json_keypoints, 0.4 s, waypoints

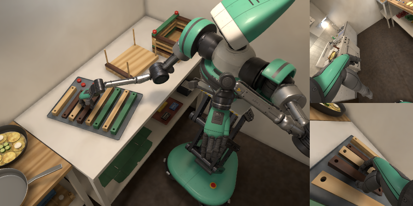R 505 -561 38, 0 -1 -100, 45 -89 1, 24, tips 15 26 124, 23 66 125, 6 65 124, -10 40 61, -21 39 55. L 408 200 450, 0 1 -100, -87 -50 0, 96, tips 15 12 123, 21 -106 124, 4 -106 125, -13 -107 122, -28 -104 102. Base. Camera 851 445 1244, -41 -48 -77, -74 67 -3
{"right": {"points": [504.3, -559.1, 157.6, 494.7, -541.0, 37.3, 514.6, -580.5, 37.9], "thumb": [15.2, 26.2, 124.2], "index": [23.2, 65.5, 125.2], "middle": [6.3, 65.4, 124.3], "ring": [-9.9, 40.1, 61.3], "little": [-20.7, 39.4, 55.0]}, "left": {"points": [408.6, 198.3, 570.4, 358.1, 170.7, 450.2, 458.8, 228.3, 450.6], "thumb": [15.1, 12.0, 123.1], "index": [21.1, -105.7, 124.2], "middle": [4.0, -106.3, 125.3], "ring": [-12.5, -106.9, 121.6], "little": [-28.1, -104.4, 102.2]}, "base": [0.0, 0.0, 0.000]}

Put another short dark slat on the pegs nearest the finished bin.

{"right": {"points": [498.6, -562.2, 176.4, 491.6, -549.1, 56.4, 505.4, -575.8, 56.5], "thumb": [16.2, 39.1, 120.7], "index": [22.6, 59.1, 123.4], "middle": [6.0, 60.2, 122.6], "ring": [-9.9, 41.0, 57.4], "little": [-20.9, 39.9, 52.5]}, "left": {"points": [409.6, 197.1, 570.3, 359.0, 169.7, 450.1, 459.7, 227.2, 450.6]}, "base": [-0.1, 0.0, 0.000]}
